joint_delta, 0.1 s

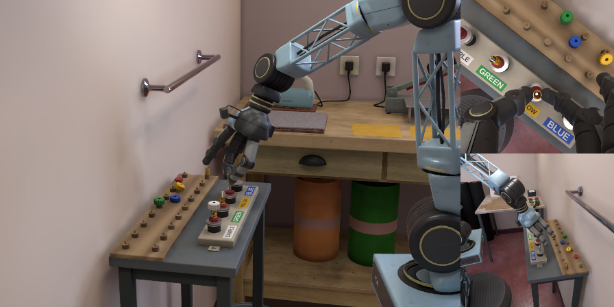R joints 11 1 -30 120 29 51 6, 518 -268 92, 39 15 -91, 42 -91 3, 9, tips 0 -18 176, 30 95 177, 0 15 178, -30 95 176. Torso joints 273. Camera 495 1294 607, 2 -96 -28, -100 -2 0

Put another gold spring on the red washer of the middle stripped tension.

R502509500511514485483491t500506498i500500500m500491497r500500500
